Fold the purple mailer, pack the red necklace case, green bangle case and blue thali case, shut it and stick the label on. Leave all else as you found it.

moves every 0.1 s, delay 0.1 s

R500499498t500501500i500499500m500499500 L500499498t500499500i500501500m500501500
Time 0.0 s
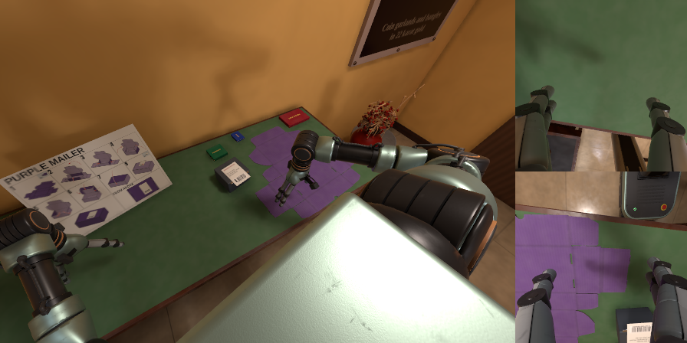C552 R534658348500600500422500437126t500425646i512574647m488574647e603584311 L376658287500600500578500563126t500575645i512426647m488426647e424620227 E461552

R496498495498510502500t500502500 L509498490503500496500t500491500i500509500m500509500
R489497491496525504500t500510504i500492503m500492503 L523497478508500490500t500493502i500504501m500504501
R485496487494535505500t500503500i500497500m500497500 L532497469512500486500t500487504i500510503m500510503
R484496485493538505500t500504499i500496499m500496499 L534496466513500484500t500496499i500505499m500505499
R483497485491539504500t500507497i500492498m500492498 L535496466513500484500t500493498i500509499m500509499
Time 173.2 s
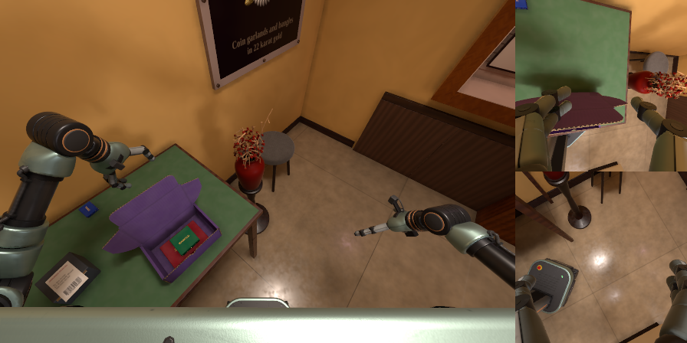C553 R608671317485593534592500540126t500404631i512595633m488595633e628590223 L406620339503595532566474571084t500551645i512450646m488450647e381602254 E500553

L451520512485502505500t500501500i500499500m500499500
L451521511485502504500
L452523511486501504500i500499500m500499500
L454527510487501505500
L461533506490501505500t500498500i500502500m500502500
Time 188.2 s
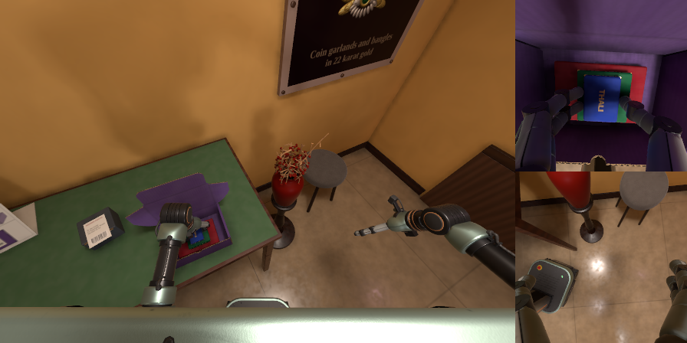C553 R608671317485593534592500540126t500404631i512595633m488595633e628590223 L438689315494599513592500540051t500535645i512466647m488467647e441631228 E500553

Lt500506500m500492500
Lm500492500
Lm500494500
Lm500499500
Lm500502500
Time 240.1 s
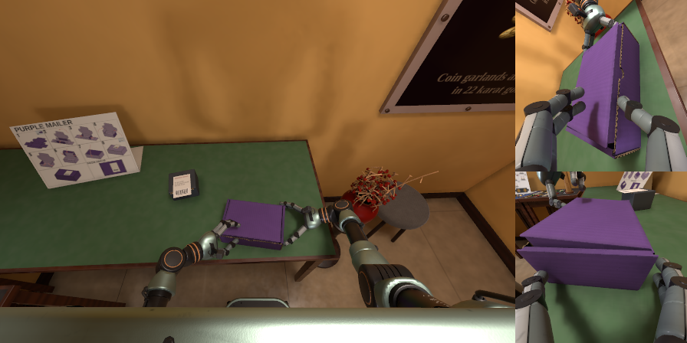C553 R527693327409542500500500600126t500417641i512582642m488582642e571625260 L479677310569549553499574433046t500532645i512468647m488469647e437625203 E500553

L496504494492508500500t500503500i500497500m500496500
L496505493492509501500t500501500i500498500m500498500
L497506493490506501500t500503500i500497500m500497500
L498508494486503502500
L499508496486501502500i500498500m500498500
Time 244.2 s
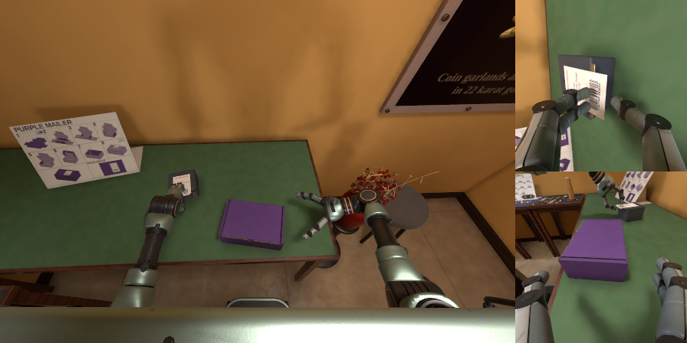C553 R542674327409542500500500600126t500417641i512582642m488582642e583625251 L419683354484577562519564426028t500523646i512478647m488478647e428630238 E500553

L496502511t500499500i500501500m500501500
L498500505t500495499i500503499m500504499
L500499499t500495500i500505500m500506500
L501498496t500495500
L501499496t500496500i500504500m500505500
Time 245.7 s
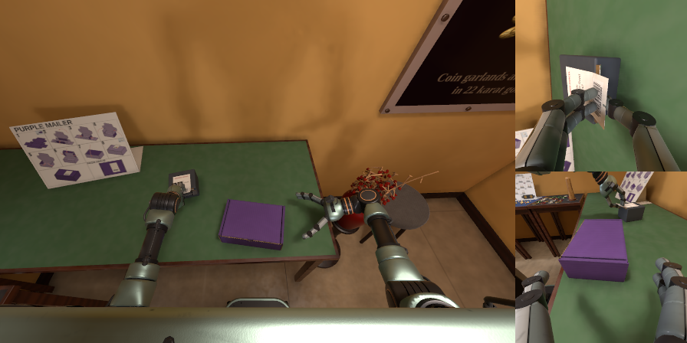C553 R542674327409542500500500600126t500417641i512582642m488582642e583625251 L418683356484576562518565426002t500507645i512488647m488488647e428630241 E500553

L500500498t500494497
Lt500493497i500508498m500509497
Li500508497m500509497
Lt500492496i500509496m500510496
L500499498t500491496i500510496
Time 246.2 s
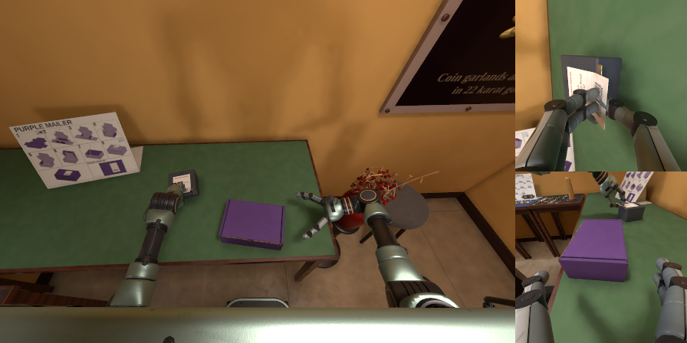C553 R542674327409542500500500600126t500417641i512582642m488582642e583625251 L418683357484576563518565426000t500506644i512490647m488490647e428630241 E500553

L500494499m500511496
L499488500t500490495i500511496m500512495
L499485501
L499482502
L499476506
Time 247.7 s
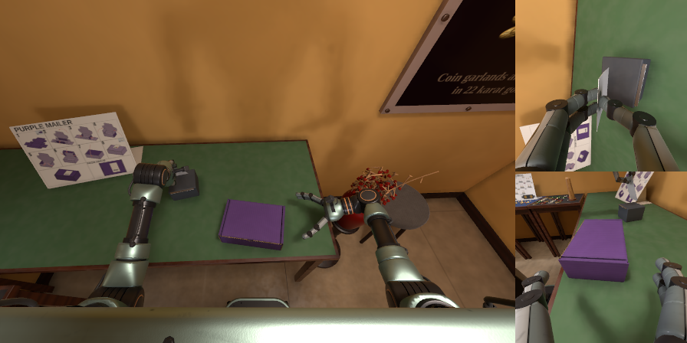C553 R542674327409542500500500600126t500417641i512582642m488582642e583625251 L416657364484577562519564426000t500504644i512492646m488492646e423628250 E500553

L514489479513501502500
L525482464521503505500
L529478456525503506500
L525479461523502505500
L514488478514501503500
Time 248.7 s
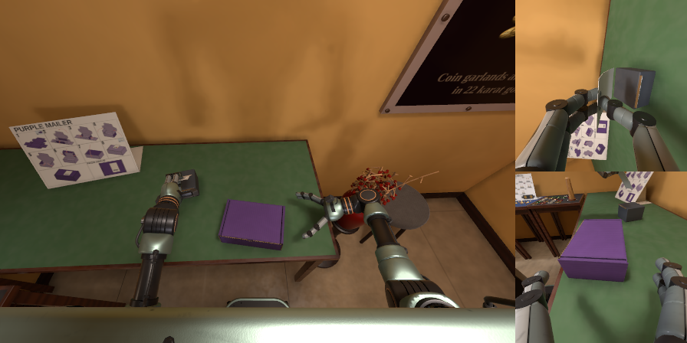C554 R542674327409542500500500600126t500417641i512582642m488582642e583625251 L428647348482547586510588454000t500505644i512492646m488492646e436630218 E500553

L500498496
L500499497
hold
hold
L500499499 B497498497
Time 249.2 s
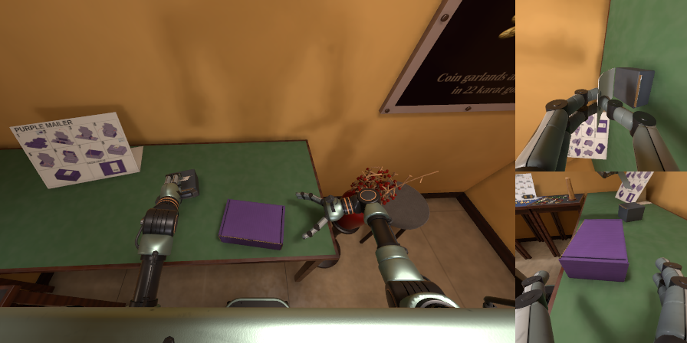C553 R542674327409542500500500600126t500417641i512582642m488582642e583625252 L428647347482547586510588454000t500505644i512492646m488492646e436630218 E500553

B489492487
B478484473
B467476460
Lt500493497i500510495 B458469449
B453466444
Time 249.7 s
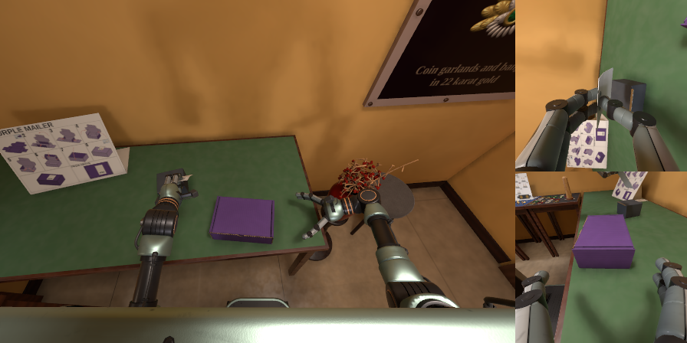C554 R543674325410543500500501600126t500417641i512582642m488582642e585625248 L429647346482547586510588454000t500505644i512492646m488492646e439629214 E500553

B450465441
B452467443
B458471449
B464475456
B475482469
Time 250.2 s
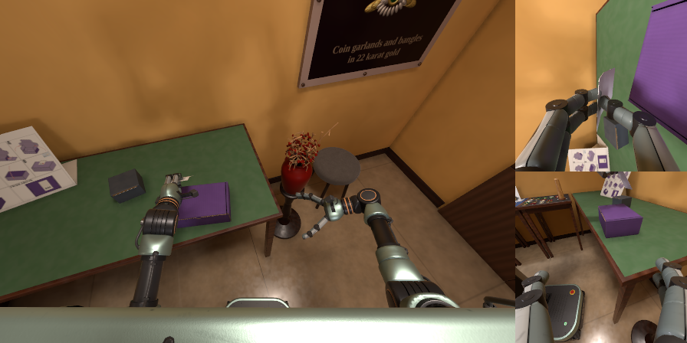C553 R541674327409542500500500600126t500417641i512582642m488582642e582625252 L427646347482547587510588454000t500505644i512492646m488492646e435630218 E500553

B486490482
hold
hold
hold
hold
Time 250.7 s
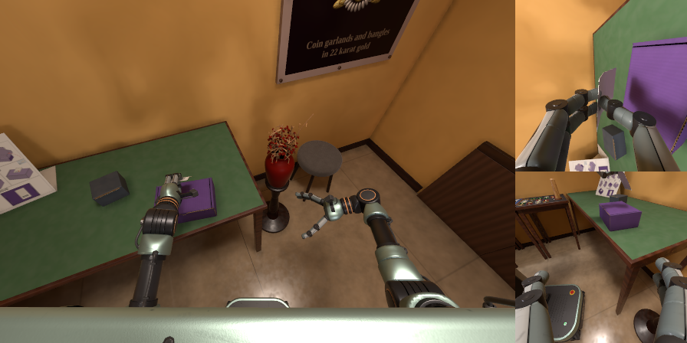C553 R541674327409542500500500600126t500417641i512582642m488582642e583625252 L428647347482547586510588454000t500505644i512492646m488492646e436630218 E500553

hold
hold
hold
hold
hold
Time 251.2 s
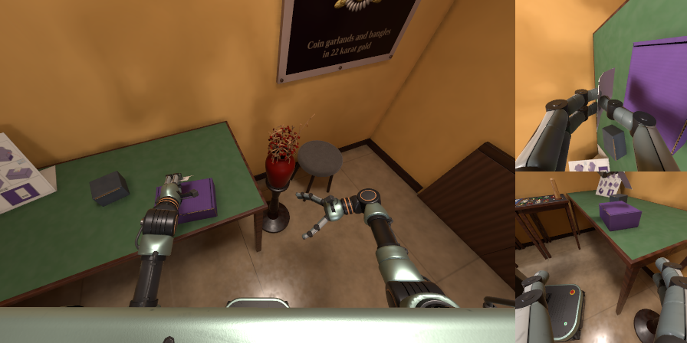C553 R541674327409542500500500600126t500417641i512582642m488582642e582625252 L428646347482547587510588454000t500505644i512492646m488492646e436630218 E500553

hold
L499511499
L500523498
L499529498
R500499499 L499528499
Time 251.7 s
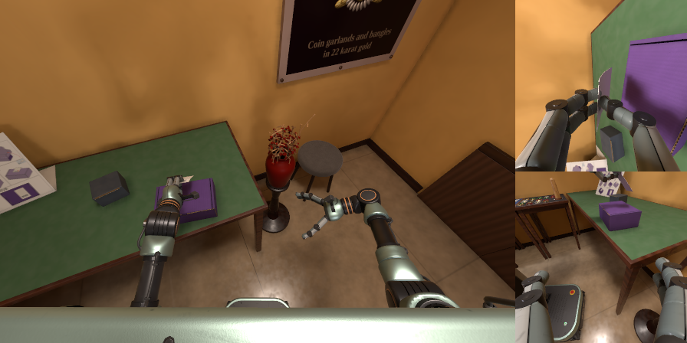C553 R541674327409542500500500600126t500417641i512582642m488582642e583625252 L428652347482547586510588454000t500505644i512492646m488492646e437630217 E500553

L499517499
hold
hold
hold
hold
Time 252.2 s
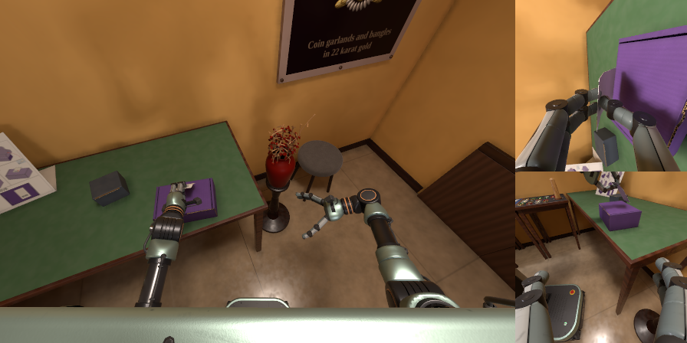C553 R542674327409542500500500600126t500417641i512582642m488582642e583625252 L427659347482547587510588454000t500505644i512492646m488492646e437630217 E500553

hold
L499500501
hold
Lt500494498m500511495
L500499500
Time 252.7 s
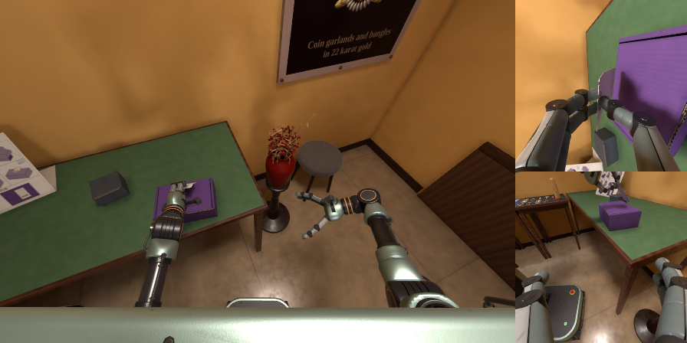C553 R542674327409542500500500600126t500417641i512582642m488582642e583625252 L427660347482547586510588454000t500505644i512492646m488492646e437630217 E500553

hold
L500500499
L500505499
L500512499
L500515499500501501500
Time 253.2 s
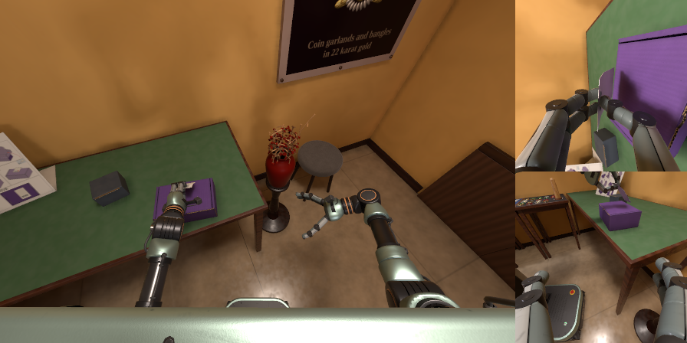C553 R542674327409542500500500600126t500417641i512582642m488582642e583625252 L427661348482547586510588454000t500505644i512492646m488493646e437630218 E500553

L500515498
L500513497
L501512494502500500500
L502512492
L502514491502500500500
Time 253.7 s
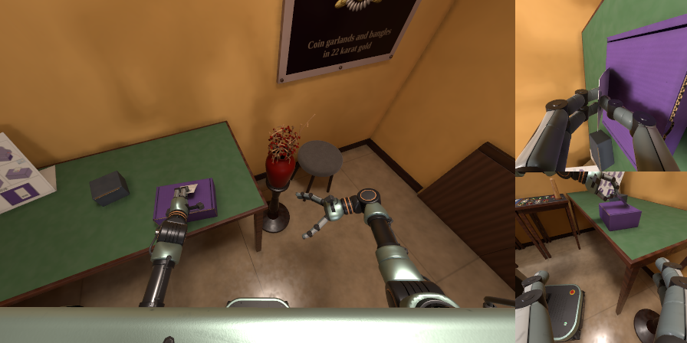C553 R542674327409542500500500600126t500417641i512582642m488582642e583625252 L428669347482546587509589455000t500505644i512492646m488493646e437630217 E500553

L501514492
L500514494500500500500t500495497i500508496m500508496
L498508499493499499500t500498499i500503499m500503499
L498501504484499497500t500501500i500499500m500499500
L499497506479500496500t500502500i500498500m500498500
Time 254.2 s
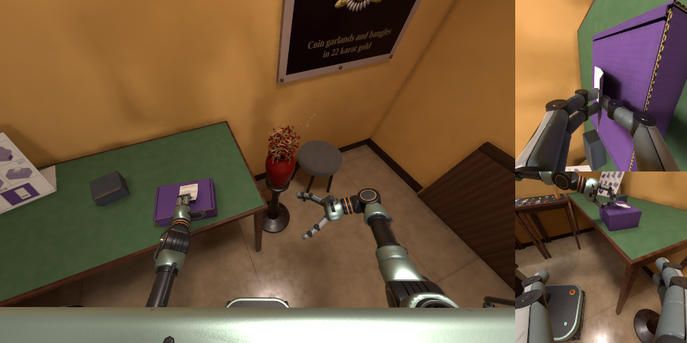C553 R542674327409542500500500600126t500417641i512582642m488582642e583625252 L428676344482548586510588453000t500506644i512492646m488493646e438629216 E500553

L500498505476501495500t500501500i500499500m500499500
L499499504475501494500t500502500i500498500m500499500
L499499505474500494500t500503500i500497500m500497500
L499501506474500495500t500514501i500490500m500490500
L499502506475500495500t500509501i500498500m500497500
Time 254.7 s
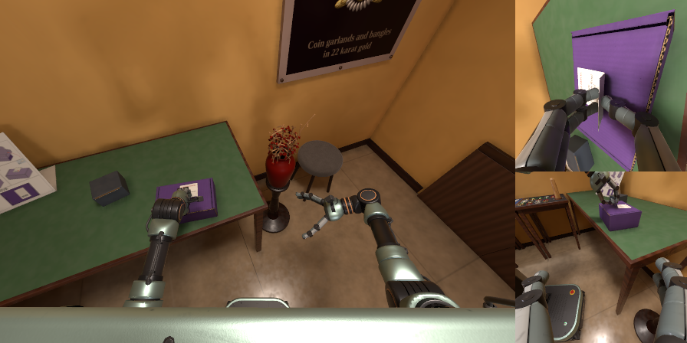C553 R542674327409542500500500600126t500417641i512582642m488582642e583625252 L428676346488581557516559421001t500508644i512490646m488491646e434631233 E500553

L498502505474500495500t500516500i500491500m500490500
L498504505474499494500t500511500i500496500m500496500
L498506505476499495500t500516500i500490500m500490500
L498505504479500496500t500510500i500494500m500494500
L499504501483500496500t500511500i500492500m500492500
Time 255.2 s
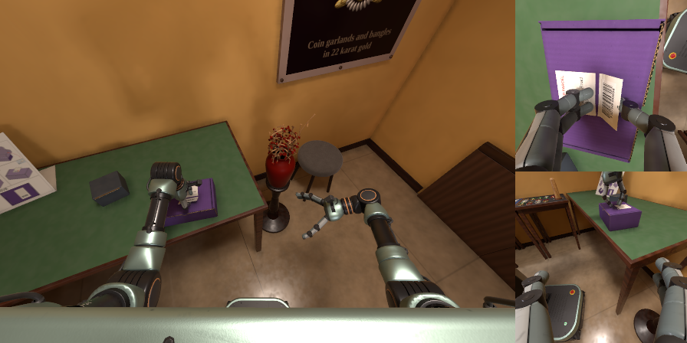C553 R542674327409542500500500600126t500417641i512582642m488582642e583625251 L427679349497599515520515403029t500527645i512480646m488480646e431626260 E500553

L500503498487500497500t500510500i500493500m500493500
L500502495493500499500t500509500i500493500m500493500
L501503493497500500500t500510500i500489501m500489501
L501503493t500507501i500488502m500488502
L500501495t500500501i500487501m500487501
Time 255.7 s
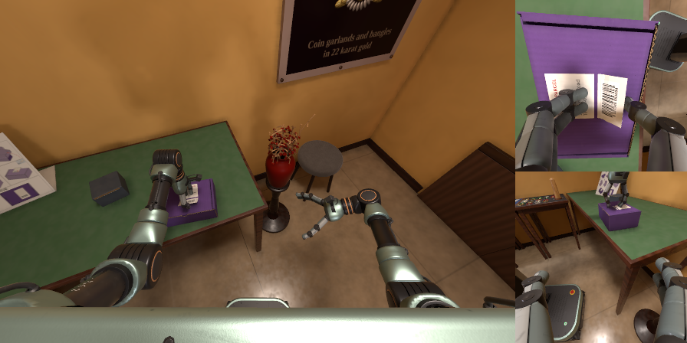C553 R542674326409542500500500600126t500417641i512582642m488582642e583625251 L427680348500600495520495402050t500540645i512472645m488472646e430621271 E500553

L500502496t500496501i500488501m500488501
L500502497t500497500i500488500m500488500
L500502497i500490501m500490501
hold
hold
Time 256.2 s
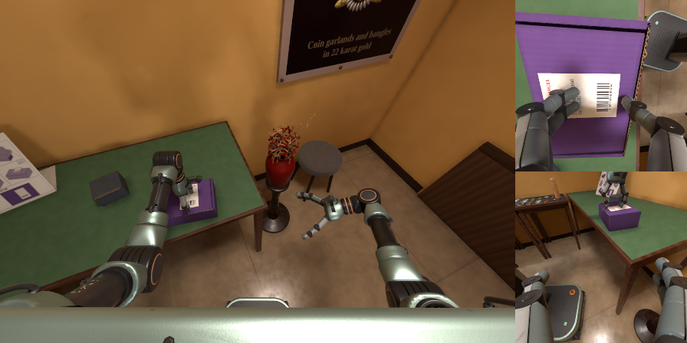C553 R542674327409542500500500600126t500417641i512582642m488582642e583625252 L428680346500600495520495402061t500539645i512460646m488460646e430622270 E500553

L499503499i500496501
Li500497501m500497500
Li500498501
Li500499501m500499500
hold
Lt500497500i500501500m500501500
L500498498501500500500i500504500m500504500
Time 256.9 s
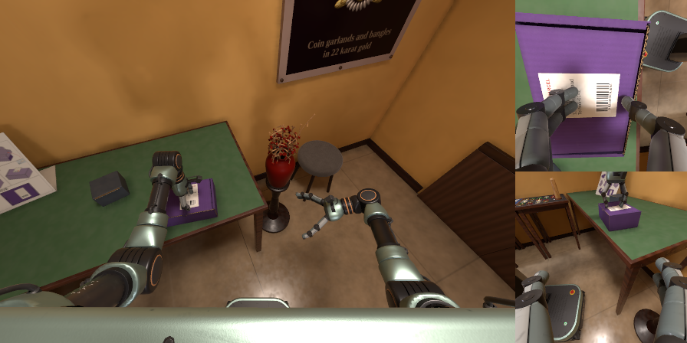C553 R542674327409542500500500600126t500417641i512582642m488582642e583625252 L428680346500600495520495402063t500539645i512460647m488458647e430622269 E500553

L499494499503500501500t500498500i500505500m500505500
L498493506504500501500m500505500
L497498512504500501500t500499500i500501500m500501500
L498505510t500495500i500503500m500503500
L499510504502500500500t500499500i500501500m500501500
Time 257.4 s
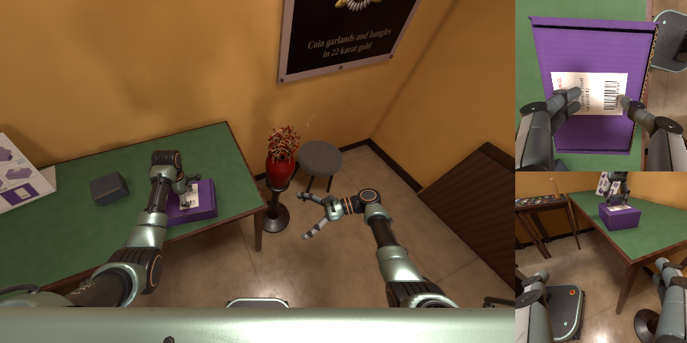C553 R542674327409542500500500600126t500417641i512582642m488582642e583625251 L427678349499600501520501402056t500536645i512464647m488463647e430622269 E500553

L500508500501500500500t500501500m500502500
Lm500501500
L500498498
L499493501
L497492510i500499500
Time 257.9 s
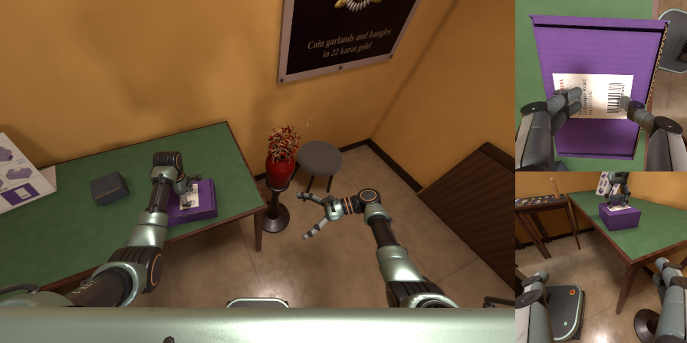C553 R542674327409542500500500600126t500417641i512582642m488582642e583625251 L427680350499600502520502402054t500536645i512465647m488465646e430622270 E500553

L495495518
L497503515
L499509505
L500508499i500501500
L500504497
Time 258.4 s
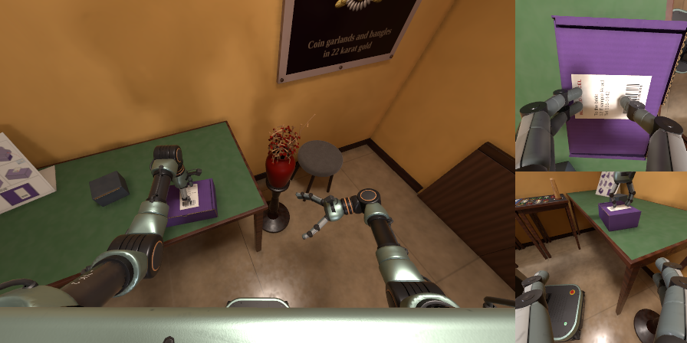C553 R542674327409542500500500600126t500417641i512582642m488582642e583625251 L426680357499600502520502402053t500536645i512466646m488466646e430619276 E500553

L500499498i500499501m500499501
L499494500
L499493500
L500495499
Li500501500
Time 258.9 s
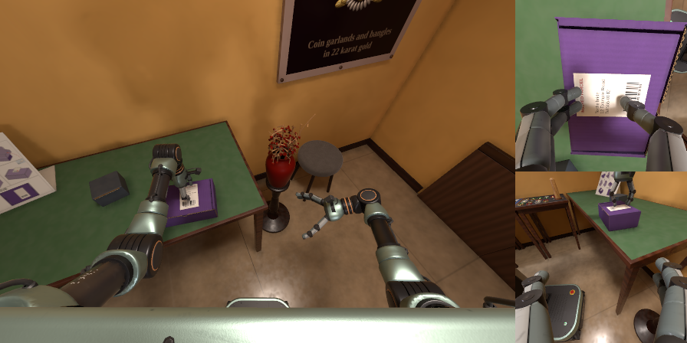C554 R542674326409542500500500600126t500417641i512582642m488582642e583625251 L426678356499600502520502402054t500536645i512464647m488465647e430618275 E500553

hold
L500497498501500500500t500504500i500497500m500497500
L501485495505500501500
L502471489510500502500t500502500i500498500m500498500
L503468481514500503500t500504500i500496500m500496500
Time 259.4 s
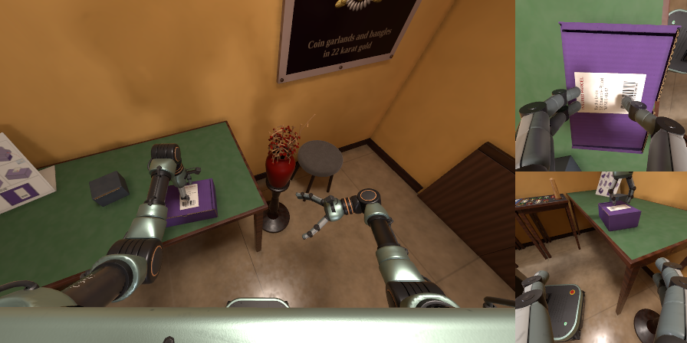C554 R542674326409542500500500600126t500417641i512582642m488582642e583625251 L426672354498600509519509402059t500539645i512462647m488463647e430622269 E500553

L504473476516500503500t500502500i500498500m500497500
L505477475516500503500t500505500i500495500m500494500
L504479476515500503500t500502500i500498500m500498500
L505479477515500503500t500505500i500494500m500495500
L505480477516500503500t500502500i500497500m500498500
